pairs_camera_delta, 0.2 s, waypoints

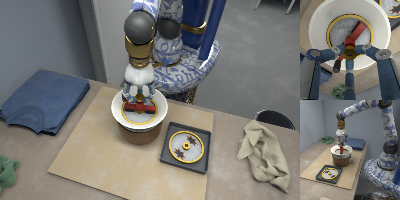R -35 -11 668, -4 65 76, -1 76 -65, 23, tips 0 -20 146, 17 9 145, -17 9 146. Base. Camera 1507, 4 -65 -76

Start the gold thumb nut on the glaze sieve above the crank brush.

position x=+0 y=+1 z=+1 rotation rx=-1.2 ry=+18.9 rz=+22.0 grip=-15 thumb thumb_x=+0 thumb_y=+16 thumb_z=-8 index index_x=-16 index_y=-11 index_z=-9 middle middle_x=+15 middle_y=-14 middle_z=-10
